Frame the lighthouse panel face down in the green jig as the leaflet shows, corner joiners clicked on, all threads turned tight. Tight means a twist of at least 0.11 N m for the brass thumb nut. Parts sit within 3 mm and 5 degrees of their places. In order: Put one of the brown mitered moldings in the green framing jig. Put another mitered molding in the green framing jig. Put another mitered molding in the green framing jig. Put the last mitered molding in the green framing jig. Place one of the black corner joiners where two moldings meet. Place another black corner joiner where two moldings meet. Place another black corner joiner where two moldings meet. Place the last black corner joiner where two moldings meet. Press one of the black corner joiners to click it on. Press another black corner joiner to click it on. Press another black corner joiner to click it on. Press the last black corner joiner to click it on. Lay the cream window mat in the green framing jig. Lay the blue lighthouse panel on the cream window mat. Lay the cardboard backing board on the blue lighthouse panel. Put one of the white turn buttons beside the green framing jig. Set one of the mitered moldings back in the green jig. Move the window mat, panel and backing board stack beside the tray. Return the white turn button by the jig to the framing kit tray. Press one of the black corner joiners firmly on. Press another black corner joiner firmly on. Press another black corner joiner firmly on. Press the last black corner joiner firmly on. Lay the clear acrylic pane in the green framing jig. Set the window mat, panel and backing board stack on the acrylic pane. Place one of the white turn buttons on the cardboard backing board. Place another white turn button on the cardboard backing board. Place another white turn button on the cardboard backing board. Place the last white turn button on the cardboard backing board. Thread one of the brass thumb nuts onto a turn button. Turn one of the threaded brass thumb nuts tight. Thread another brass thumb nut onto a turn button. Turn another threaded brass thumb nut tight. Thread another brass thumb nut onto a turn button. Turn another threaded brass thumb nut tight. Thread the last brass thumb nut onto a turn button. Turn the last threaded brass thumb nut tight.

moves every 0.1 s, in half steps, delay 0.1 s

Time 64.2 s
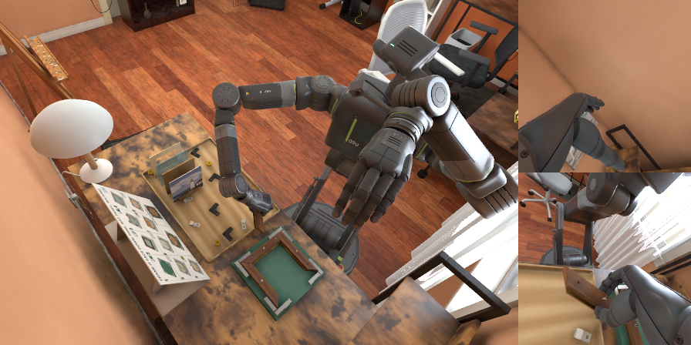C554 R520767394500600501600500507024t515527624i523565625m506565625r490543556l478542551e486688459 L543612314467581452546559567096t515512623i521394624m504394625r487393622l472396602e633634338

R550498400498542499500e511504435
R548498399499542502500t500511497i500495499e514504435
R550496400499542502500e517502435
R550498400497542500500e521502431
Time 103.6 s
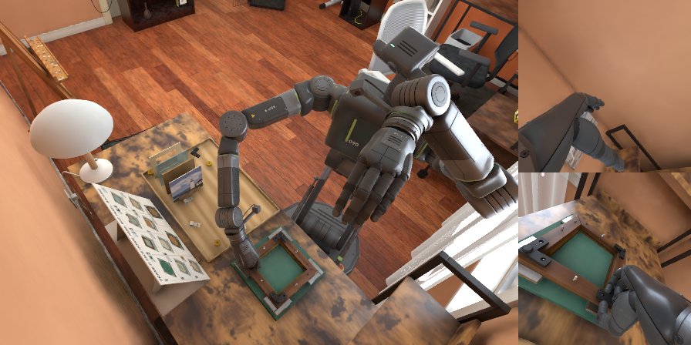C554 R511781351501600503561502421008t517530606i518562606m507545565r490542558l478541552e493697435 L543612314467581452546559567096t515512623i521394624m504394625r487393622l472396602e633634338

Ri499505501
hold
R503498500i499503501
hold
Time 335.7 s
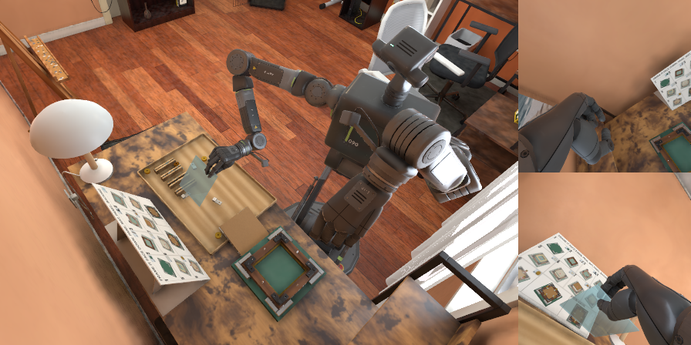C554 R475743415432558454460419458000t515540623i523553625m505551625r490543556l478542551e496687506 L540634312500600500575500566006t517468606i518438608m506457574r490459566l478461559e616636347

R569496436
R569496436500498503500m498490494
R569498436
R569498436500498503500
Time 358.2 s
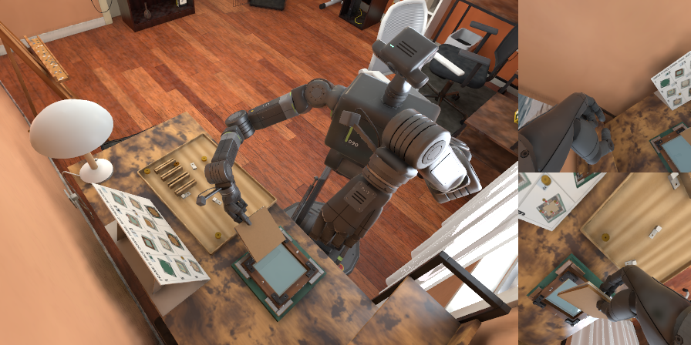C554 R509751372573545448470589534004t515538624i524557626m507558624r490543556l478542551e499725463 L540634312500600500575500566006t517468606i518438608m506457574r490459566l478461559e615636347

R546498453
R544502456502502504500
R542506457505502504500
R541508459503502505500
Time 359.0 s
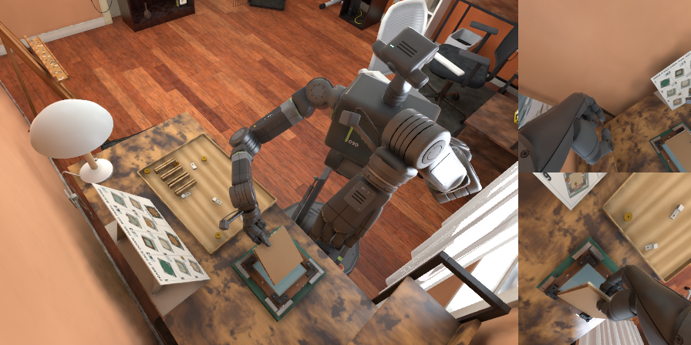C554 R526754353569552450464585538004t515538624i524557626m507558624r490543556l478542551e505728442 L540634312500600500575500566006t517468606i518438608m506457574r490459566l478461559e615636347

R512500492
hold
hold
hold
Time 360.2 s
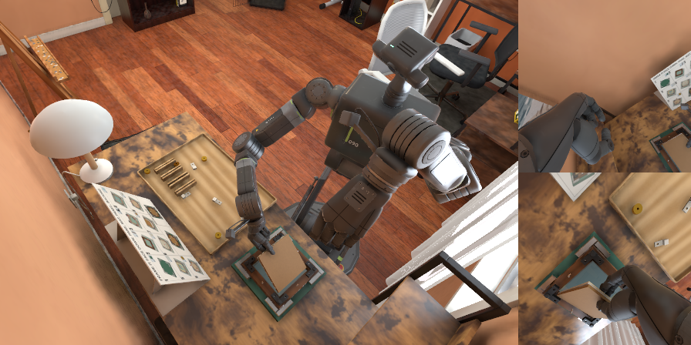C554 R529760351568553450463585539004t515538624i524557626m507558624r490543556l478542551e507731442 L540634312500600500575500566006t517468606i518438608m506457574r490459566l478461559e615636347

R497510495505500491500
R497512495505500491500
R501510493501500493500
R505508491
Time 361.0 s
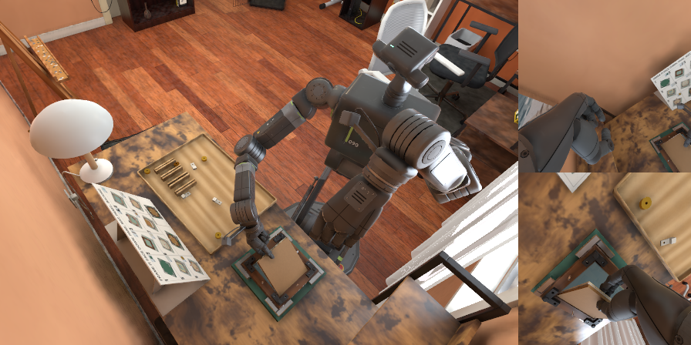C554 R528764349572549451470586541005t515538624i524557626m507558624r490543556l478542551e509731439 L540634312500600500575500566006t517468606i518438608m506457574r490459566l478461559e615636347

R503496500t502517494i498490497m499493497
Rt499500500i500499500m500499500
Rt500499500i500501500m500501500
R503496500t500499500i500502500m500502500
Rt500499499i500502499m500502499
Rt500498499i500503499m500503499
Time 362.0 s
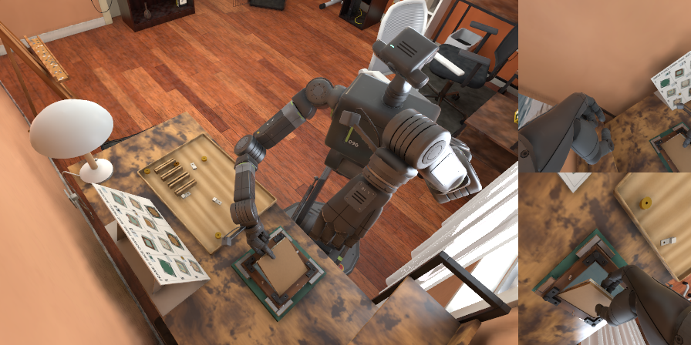C554 R528764349572549451470586541027t515527625i523569625m507569625r490542559l478541554e509731439 L540634312500600500575500566006t517468606i518438608m506457574r490459566l478461559e615636347

R504496501r500501503l500500503
R506492500r500500502l500500502
R505488497i500499500r500500502
R507486495r500499502
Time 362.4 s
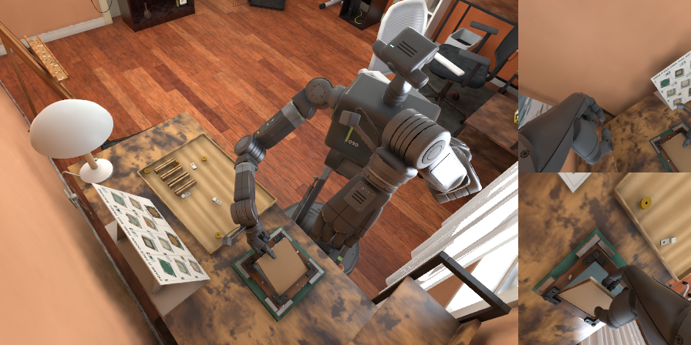C554 R529763349572549451470586541030t515525624i524569625m507571626r490541564l478540558e509731439 L540634312500600500575500566006t517468606i518438608m506457574r490459566l478461559e615636347

R505490497i500498500l501500501
R504494498m500498500
R503494500500500503500m500497500
R500490503503498508500e492486493
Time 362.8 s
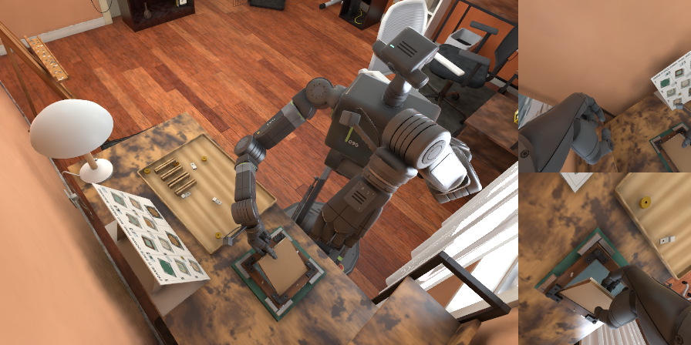C554 R529762348572549451470586541029t515525624i524569625m507571626r490540566l479539559e509731438 L540634312500600500575500566006t517468606i518438608m506457574r490459566l478461559e615636347

R499488504507498514500
R498488506508498515500
R500492506508498512500
hold
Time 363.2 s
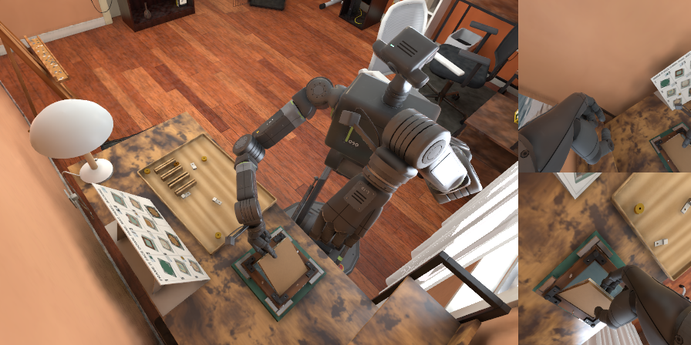C554 R528760349568557454462581544028t515525624i524568625m507569626r490540566l479539559e507728436 L540634312500600500575500566006t517468606i518438608m506457574r490459566l478461559e615636347

R503496503500500503500i500501500
hold
hold
R500492503505500504500i500499500
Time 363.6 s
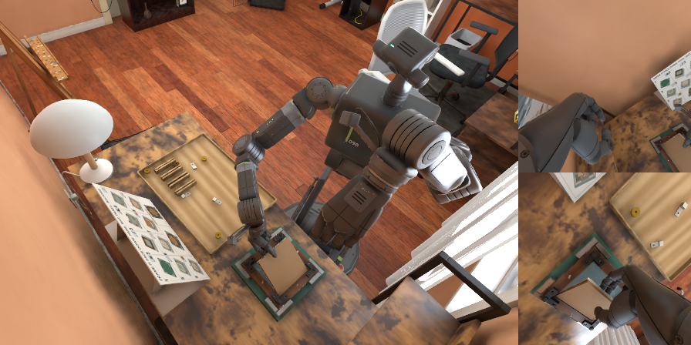C554 R528760349567559455460580545029t515525624i524569625m507569626r490540566l479539559e507728436 L540634312500600500575500566006t517468606i518438608m506457574r490459566l478461559e615636347

R498490506511500509500m499500499
R496494507514500512500
R496506507514500512500
R496518507512500511500
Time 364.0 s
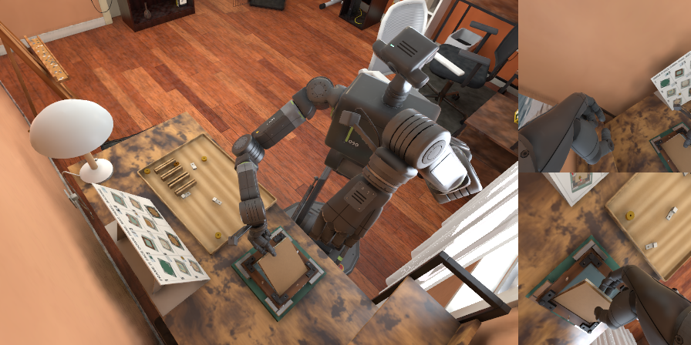C554 R527760351564565459456574550028t515525624i524568626m506569625r490540566l479539559e507726434 L540634312500600500575500566006t517468606i518438608m506457574r490459566l478461559e615636347

R496528507511500509500
R498532506511500509500
R502532504511500509500
R503532503511500509500m501499501
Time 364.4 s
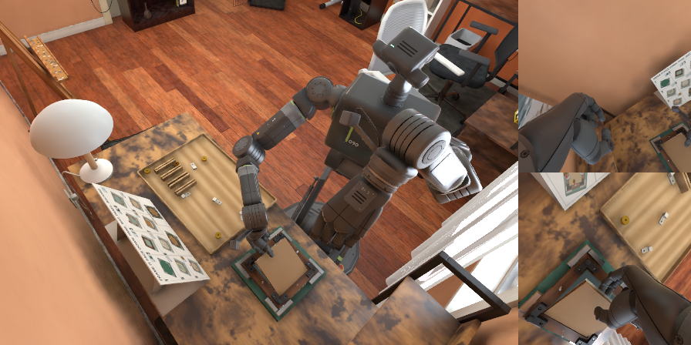C554 R526766352559572465451567556029t515525624i524568626m506569625r490540566l479539559e508726432 L540634312500600500575500566006t517468606i518438608m506457574r490459566l478461559e615636347

R502528501509500508500
R502518501505500507500
hold
Rm500498499
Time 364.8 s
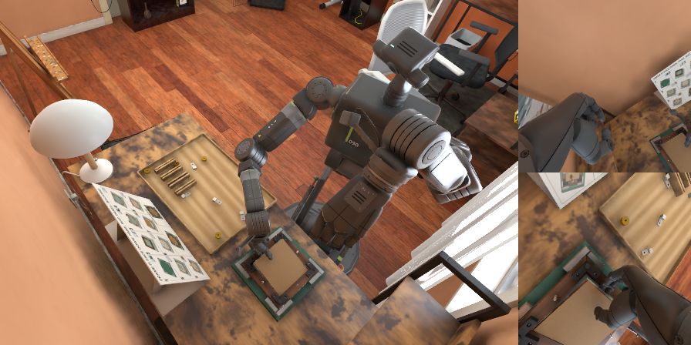C554 R526771352556577468448562559028t515525624i524568625m507569626r490540566l479539559e509726430 L540634312500600500575500566006t517468606i518438608m506457574r490459566l478461559e615636347

hold
hold
hold
R501500498506500505500
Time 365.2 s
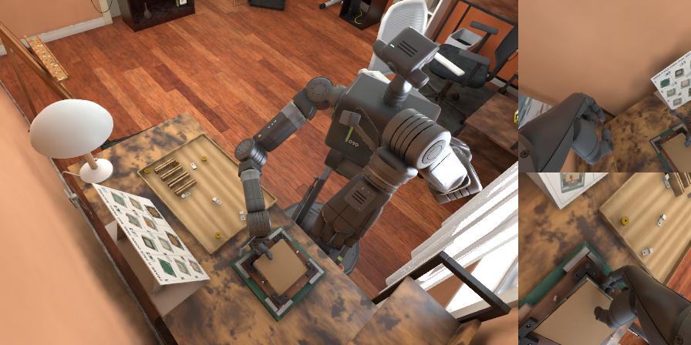C554 R526771352555577468448562559028t515525624i524568625m507568625r490540566l479539559e509726430 L540634312500600500575500566006t517468606i518438608m506457574r490459566l478461559e615636347

R500500500511500509500m499499499
R497500503509500508500
R492500509505500504500
R488498514
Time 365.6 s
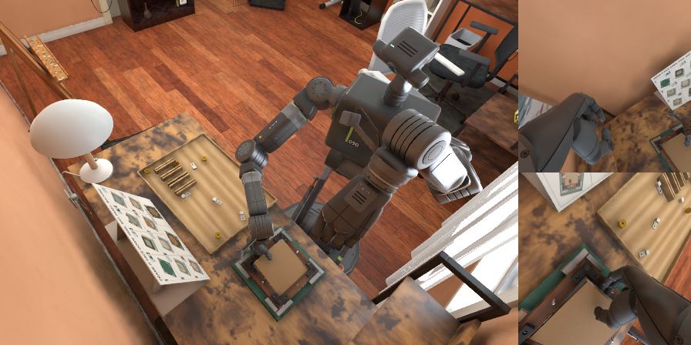C554 R525772353552581472445556562028t515525624i524568625m506568625r490540566l479539559e510725428 L541634312500600500575500566006t517468606i518438608m506457574r490459566l478461559e615636347

R487498515
Rm500501501
hold
hold
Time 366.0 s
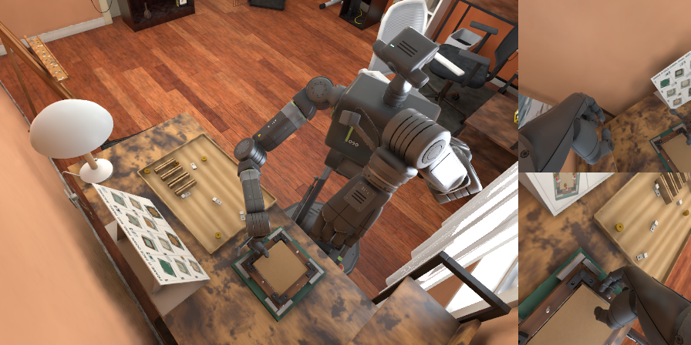C554 R523772355552581472445556562028t515525624i524568625m506568625r490540566l479539559e509725430 L540634312500600500575500566006t517468606i518438608m506457574r490459566l478461559e616636347

R505482504
R509470511497502503500e482484511
R521474521489510509500e474486530
R532488530483516514500e479504545
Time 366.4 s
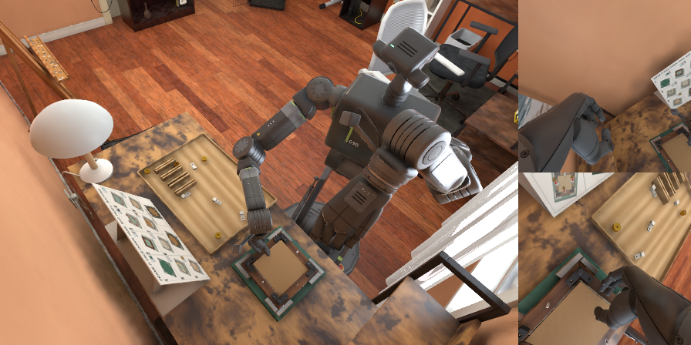C554 R524768356549582469445556562028t515525624i524568625m506569626r490540566l479539559e506724433 L540634312500600500575500566006t517468606i518438608m506457574r490459566l478461559e616636347

R539496537479520518500e491520550
R542500537479520518500
R534506527483516514500
R525514517489510509500e514528523
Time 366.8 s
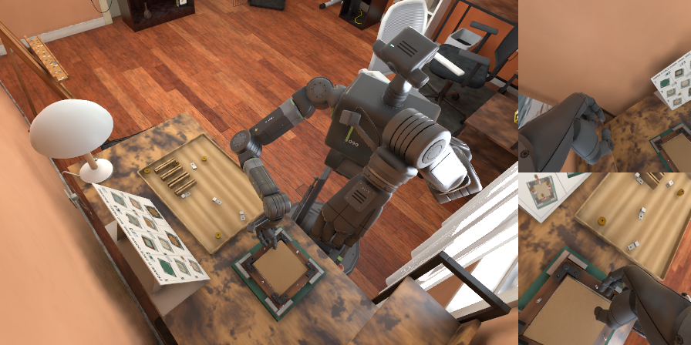C554 R530768362535581453446558561028t515525624i524568625m506569626r490540566l479539559e505727440 L541634312500600500575500566006t517468606i518438608m506457574r490459566l478461559e615636347

R516520506495506506500
R511520499499502502500
R510514495
R508504494
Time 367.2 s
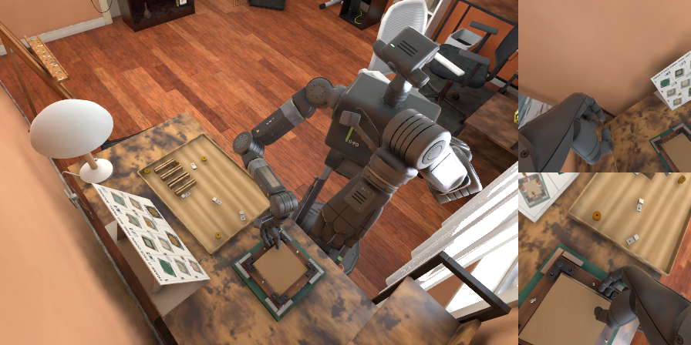C554 R533772363531580449447559561028t515525624i524568625m506569626r490540566l479539559e507731443 L540634312500600500575500566006t517468606i518438608m506457574r490459566l478461559e615636347

R508500494
R507498495m501500500
R500494503
R494488510
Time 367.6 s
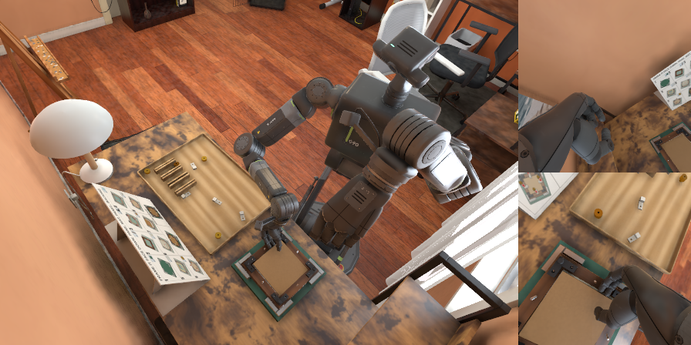C554 R534772362531581450446559561028t515525624i524568625m507568625r490540566l479539559e508731442 L541634312500600500575500566006t517468606i518438608m506457574r490459566l478461559e615636347

R492490512
hold
hold
R503496500
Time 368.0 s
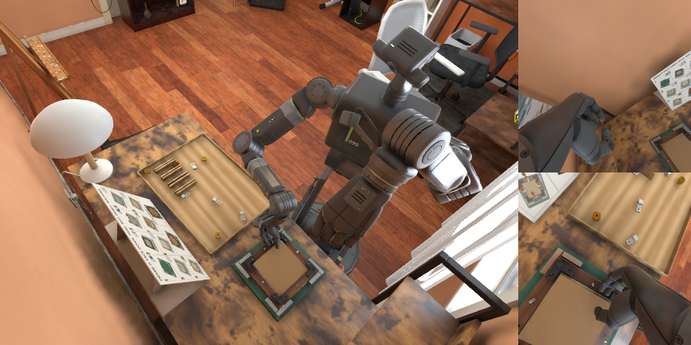C554 R533771363531580450447559561028t515525624i524568625m507568625r490540566l479539559e507731444 L540634312500600500575500566006t517468606i518438608m506457574r490459566l478461559e615636347

hold
R504500498
R505508497
R507510495
R507506495
R507500495
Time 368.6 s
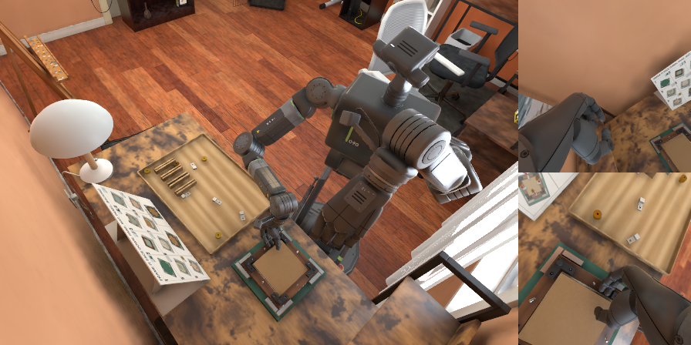C554 R533773362531580449447559561028t515525624i524568625m507568625r490540566l479539559e508732443 L540634312500600500575500566006t517468606i518438608m506457574r490459566l478461559e615636347

R508500494m499501500
R508500494
R508500494
R508500497
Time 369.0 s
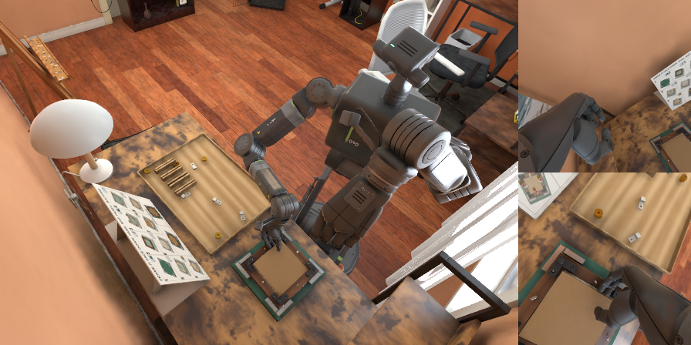C554 R534773361531581450446559561028t515525624i524568625m506568625r490540566l479539559e509732441 L540634312500600500575500566006t517468606i518438608m506457574r490459566l478461559e615636347

hold
hold
R502500501
R498500506
R495500509m500501501
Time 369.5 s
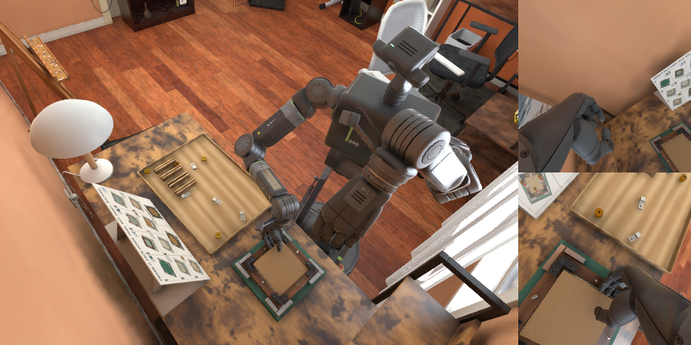C554 R534773361531581450446559561028t515525624i524568625m506568625r490540566l479539559e508732442 L540634312500600500575500566006t517468606i518438608m506457574r490459566l478461559e615636347

R495500512
hold
R499498504m501503501
hold
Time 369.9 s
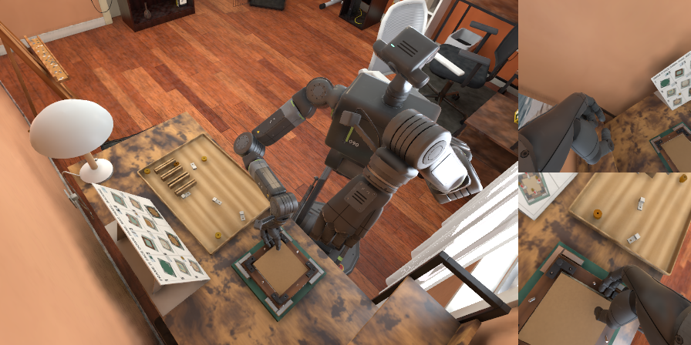C554 R533773363531580450446559561027t515525624i524568625m506567625r490540566l479539559e508732443 L541634312500600500575500566006t517468606i518438608m506457574r490459566l478461559e615636347

hold
Rm500503501
R502488501
R502468501
R502452501m500500499
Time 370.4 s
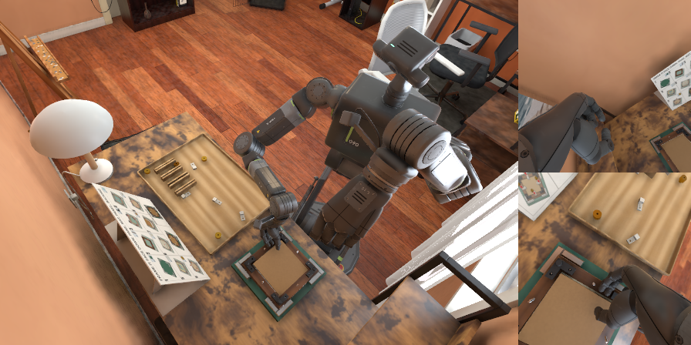C554 R533772363531581450447559561029t515525624i524568625m507570626r490540566l479539559e508732443 L541634312500600500575500566006t517468606i518438608m506457574r490459566l478461559e615636347

R503448500m500498499
R503460500e491484489
hold
hold
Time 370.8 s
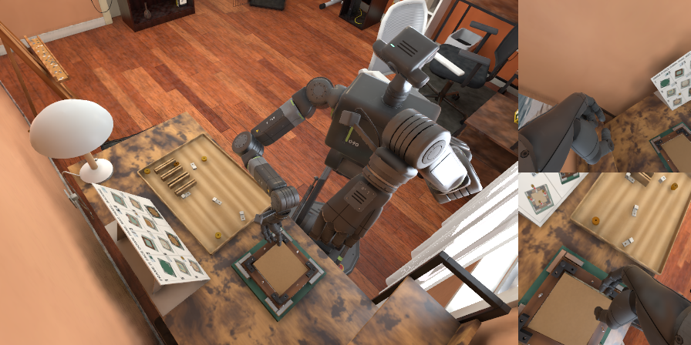C554 R533763363531580449447559561028t515525624i524568625m507569625r490540566l479539559e506728441 L540634312500600500575500566006t517468606i518438608m506457574r490459566l478461559e615636347

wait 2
Rt500499501i499502501m500499500
Rt500491502i498511502m499491494
Rt500479502i497524502m498478477
Rt500470499i494529499m499478462
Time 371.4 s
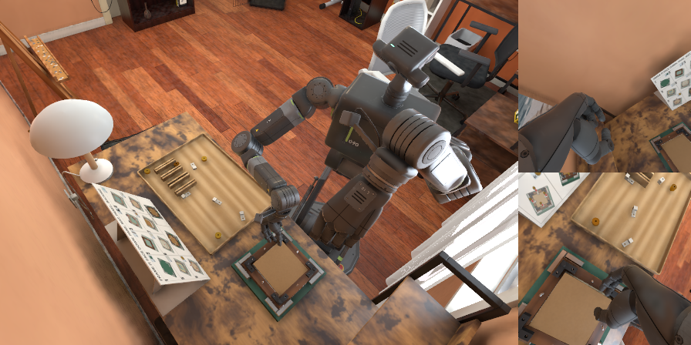C554 R533763363531580449447559561034t515519626i523576627m506561621r490540566l479539559e506729441 L540634312500600500575500566006t517468606i518438608m506457574r490459566l478461559e615636347

Rt501473497i494524496m499488461
hold
Ri497506498m501500490
Rm501500496
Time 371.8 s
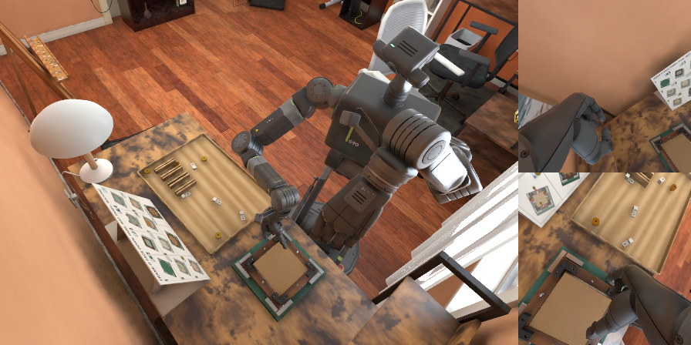C554 R533763363531580449447559561069t515490624i517604625m505544579r490540566l479539559e506729441 L540634312500600500575500566006t517468606i518438608m506457574r490459566l478461559e615636347

hold
R500480503502498501500
R496454507503494503500
R488446516506484505500t500510501i500495501
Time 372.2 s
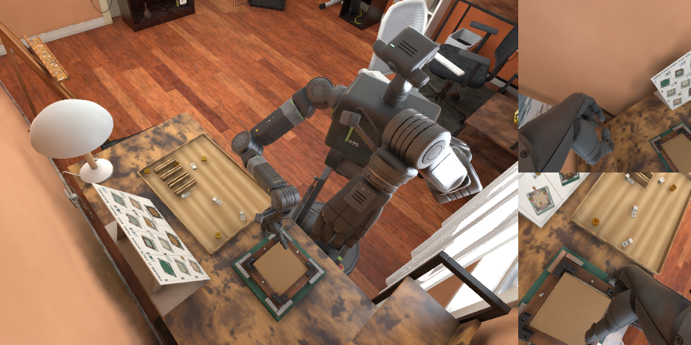C554 R533761363531581450446558561071t515488623i515606624m506544575r490540566l479539559e505727440 L540634312500600500575500566006t517468606i518438608m506457574r490459566l478461559e615636347

R476466527511474509500t500515501i500489502e472466505
R473488534514468512500t500514498i500488501e463452515
R470496537515466513500t500511493i500487494e456438520
R470496537515464513500t500512485i500488489e456432520
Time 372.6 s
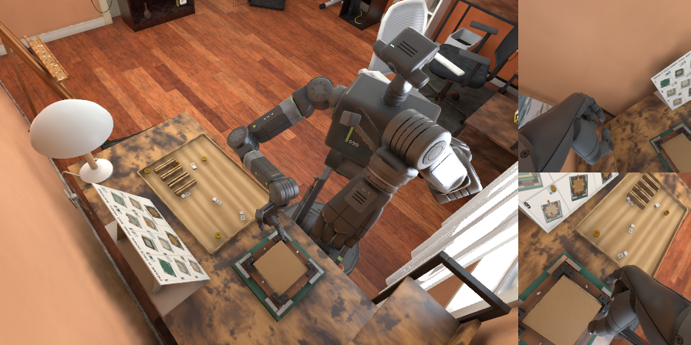C554 R528755369534586462432550554049t516504623i515593625m506544575r490540566l479539559e498718443 L540634312500600500575500566006t517468606i518438608m506457574r490459566l478461559e615636347

R469496539514464515500t500510485i500488483e462438522
R471496539511464515500t501510490i501490488e472452523
R473496537510464516500t501510496i501490494e476454524
R473496537511466518500t501507498i502490499e479458524
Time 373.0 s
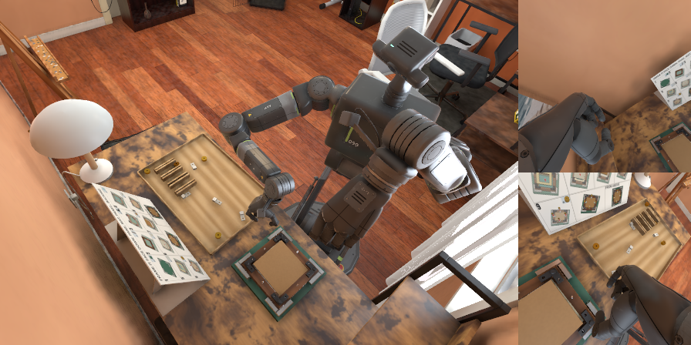C554 R522755377533592478416539538026t516518607i516576608m506544575r490540566l479539559e492707448 L540634312500600500575500566006t517468606i518438608m506457574r490459566l478461559e615636347

R471496539511466518500t500503499i500495500e483466528
R473498540508464518500i500497500e487476534
R474498539505464518500
R474496539505466518500t500502500
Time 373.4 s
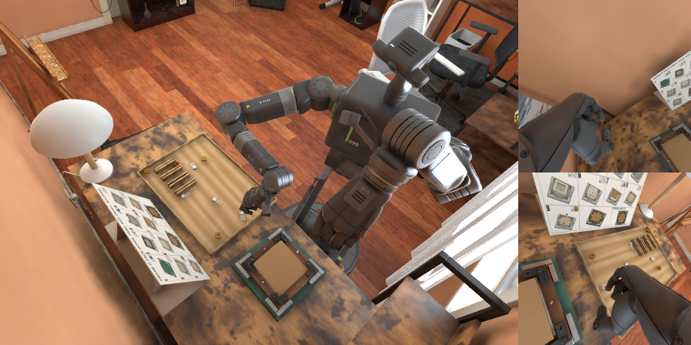C554 R515756386525597491405526518018t517523606i517568608m506544575r490540566l479539559e489701454 L540634312500600500575500566006t517468606i518438608m506457574r490459566l478461559e615636347

R474496539504466520500t500501500i500498499m500500499
R474496539503466521500t501504499i501495498m500500497r500500498l500500499
R474498541501464520500t501500500i500499500m499500500r500500501l500499500
R474508541501464520500t500503500i500498500m500499500r500500499l500500499
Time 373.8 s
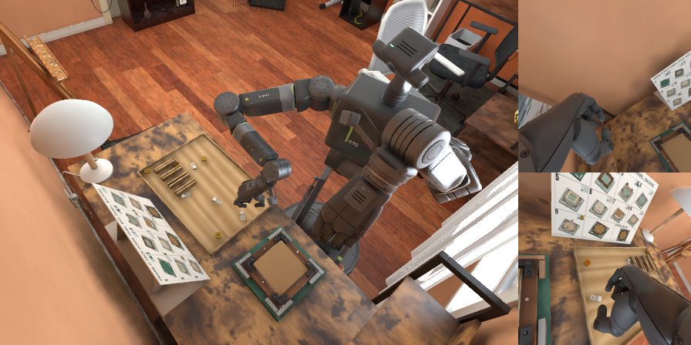C554 R509755394513599499401512495013t517526606i518565606m506544573r490540565l479539559e487698464 L540634312500600500575500566006t517468606i518438608m506457574r490459566l478461559e615636347

R476526540500466518500t500500501i500503501m500500501r500500501l500500501
R480554533500472516500i500502501m500500501
R489584519499484510500
R498598509499494504500
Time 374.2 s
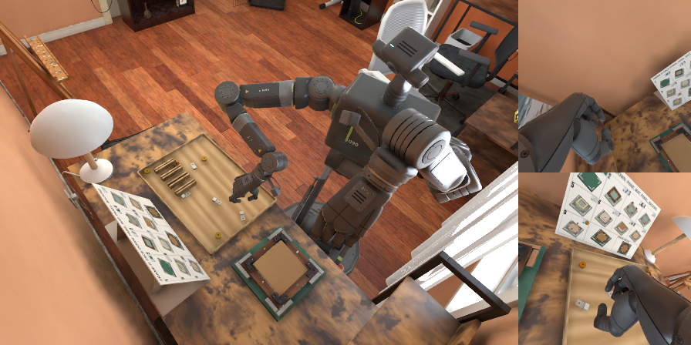C554 R504763401501600501404502474014t517526606i518567608m506543574r490540566l479539560e488699474 L540634312500600500575500566006t517468606i518438608m506457574r490459566l478461559e615636347

R502594501499498502500
R502566501
R502532501
hold
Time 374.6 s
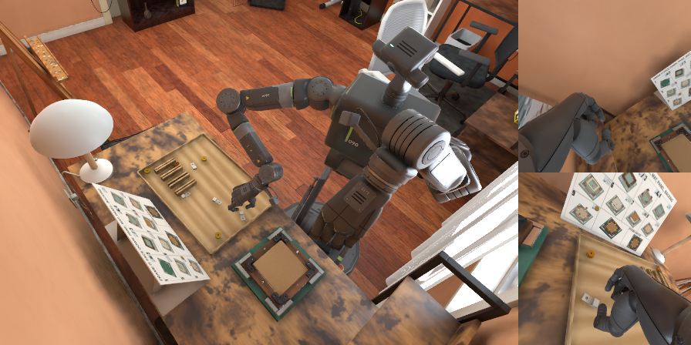C554 R503779401500600501404501472014t517526606i518567608m506543574r490540566l479539560e490705473 L540635312500600500575500566006t517468606i518438608m506457574r490459566l478461559e615636347

hold
hold
R503514500
R503530500
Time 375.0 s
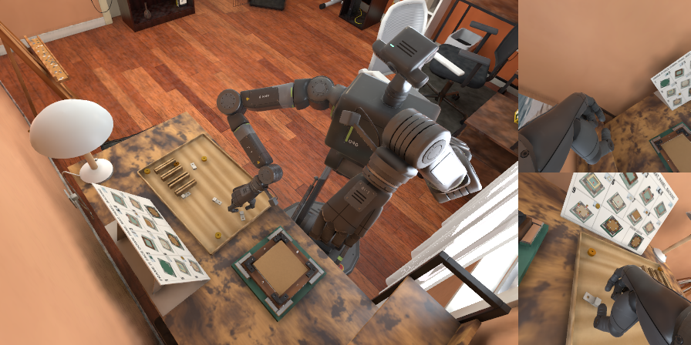C554 R503780402500600500404500472014t517526606i518567608m506543574r490540566l479539560e490706473 L540634312500600500575500566006t517468606i518438608m506457574r490459566l478461559e615636347

R503536500
R503530500
R503524500
R503516500
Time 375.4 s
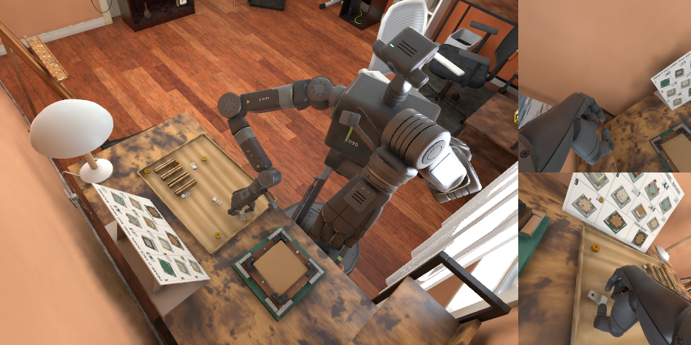C554 R503787401500600500404500472014t517526606i518567608m506543574r490540566l479539560e491709472 L540634312500600500575500566006t517468606i518438608m506457574r490459566l478461559e615636347

R503506500
hold
hold
R502498501t500503500i500497500
Rt500505500i500495500
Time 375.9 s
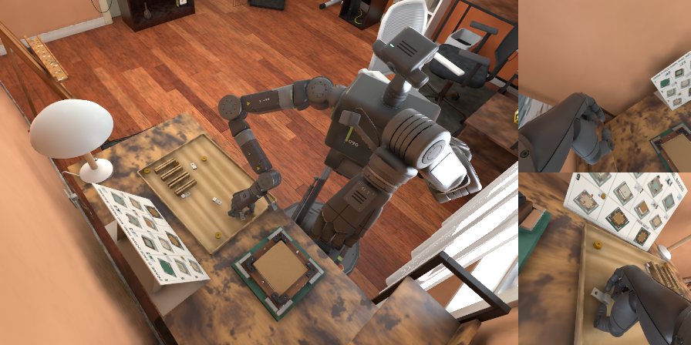C554 R503789401500600500404500472014t517526607i518567608m506543574r490540566l479539560e491710472 L540634312500600500575500566006t517468606i518438608m506457574r490459566l478461559e615636347

Ri500495500
Ri500495500
Rt500502500i501495500
Ri501494500
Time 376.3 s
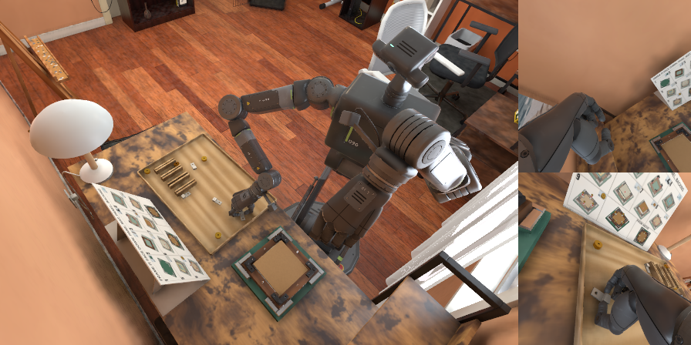C554 R503789402500600500404500472006t517531607i518561608m506543574r490540566l479539560e491710472 L540634312500600500575500566006t517468606i518438608m506457574r490459566l478461559e615636347

Rt500499499i500499499
Rt500501498i500498498m500500499r500500499l500500499
Rt501504498i501496497m500500497r500500497l500500497
Rt501505498i501495497l501500497
